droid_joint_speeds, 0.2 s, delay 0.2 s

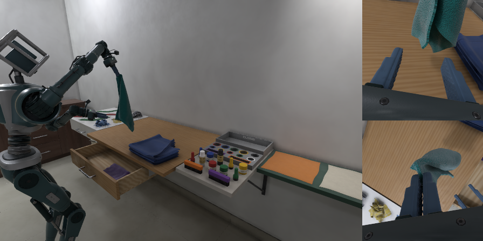R joints 128 -4 -100 36 -80 102 89, 584 -50 1337, 38 -16 -91, -75 -62 -20, 4. L joints 31 21 -57 126 -12 -72 -131, 475 0 1034, 89 -32 -32, -34 -94 -1, 55. Torso joints 438. Base. Camera -166 -1341 1403, 71 64 -29, 67 -75 -1

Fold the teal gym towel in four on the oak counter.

[0.00, 0.00, 0.00, 0.00, 0.00, 0.00, 0.00, 1.00, 0.11, -0.18, -0.02, -0.38, -0.08, 0.10, 0.04, 0.58, 0.000, 0.000, 0.000, 0.00]
